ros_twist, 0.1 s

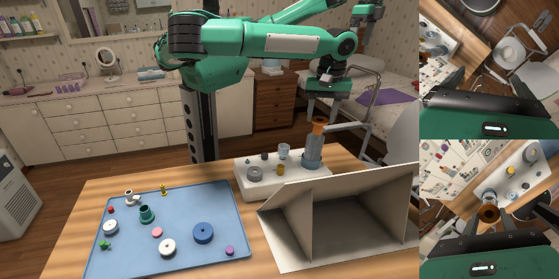R 654 -81 255, 0 0 -100, -87 -50 0, 49. L 597 213 414, 0 0 -100, 0 100 0, 110. Base. Camera 927 -697 579, -69 49 -53, 62 78 -8

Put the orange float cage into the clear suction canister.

right_twist: {linear: {x: 0.000, y: 0.000, z: 0.000}, angular: {x: 0.00, y: 0.00, z: 0.00}}
right_gripper: {position: 0.047}
left_twist: {linear: {x: 0.000, y: 0.000, z: 0.000}, angular: {x: 0.00, y: 0.00, z: 0.00}}
left_gripper: {position: 0.110}
cmd_vel: {linear: {x: 0.000, y: 0.000}, angular: {z: 0.00}}
